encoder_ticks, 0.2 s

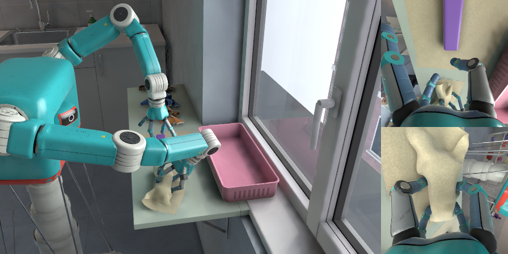R joints 77 14 -71 35 108 -111 -91, 449 -97 35, -69 8 -72, -42 76 49, 62, tips 0 -45 122, 31 0 124, 0 30 124, -45 0 123. L joints 122 36 -127 104 -57 44 115, 431 126 98, -1 0 -100, 64 77 -1, 35, tips 0 24 123, 96 0 109, 0 -24 123, -92 0 112. Torso joints 383. Base. Camera 465 -1093 768, 7 88 -47, 100 -8 -1
2919,2204,1242,2446,3279,790,1015,62,0,-45,122,31,0,124,0,30,124,-45,0,123,3436,2461,601,3237,1398,2552,3357,35,0,24,123,96,0,109,0,-24,123,-92,0,112,383,0,0,2048

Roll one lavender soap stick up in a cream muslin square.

2926,2194,1241,2420,3277,784,1001,47,0,-44,122,28,0,123,0,26,123,-43,0,123,3436,2461,601,3237,1398,2551,3358,35,0,24,124,96,0,109,0,-25,123,-96,0,108,383,0,0,2048
